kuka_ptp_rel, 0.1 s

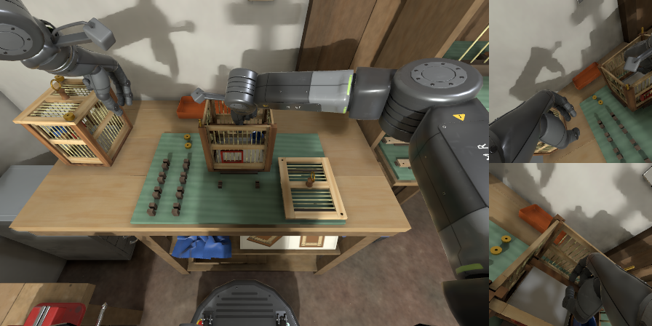R joints 96 11 -103 82 -121 69 -98, 571 18 958, 0 0 -100, 100 -3 0, 1, tips 17 34 106, 19 56 108, 7 44 64, -10 42 58, -22 41 53. L joints 135 62 -118 117 83 -69 55, 460 273 1124, 0 0 -100, -100 0 0, 20, tips 15 -30 124, 23 -65 125, 6 -64 125, -10 -40 66, -21 -39 59. Torso joints 312. Base. Head 0 50. Camera 83 2 1397, 62 0 -79, 0 -100 0

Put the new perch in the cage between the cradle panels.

R: GRIP(0.0)
L: GRIP(19.6)
